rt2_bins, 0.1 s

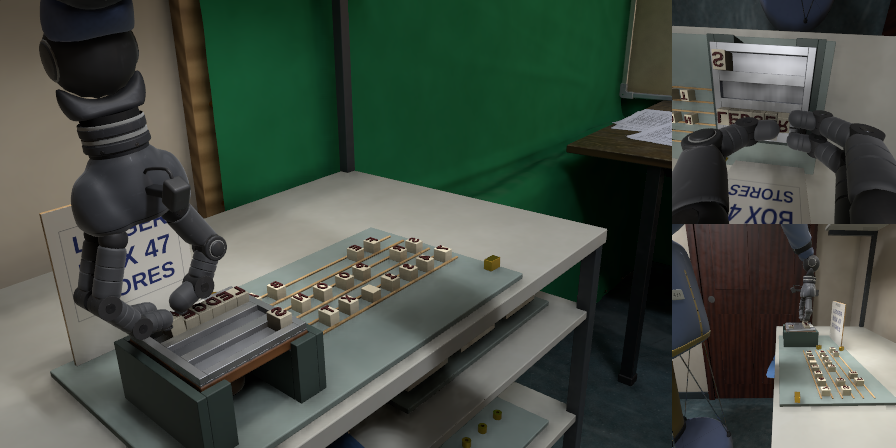R 686 111 106, -6 -9 -99, -13 99 -8, 9, tips 0 -17 158, 15 15 160, -15 14 160. Base. Camera 125 316 421, 74 -56 -37, -62 -79 -5

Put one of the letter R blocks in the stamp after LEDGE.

0 128 128 128 128 127 128 255 128 128 128 128 128 128 128 128 128 128 128 128
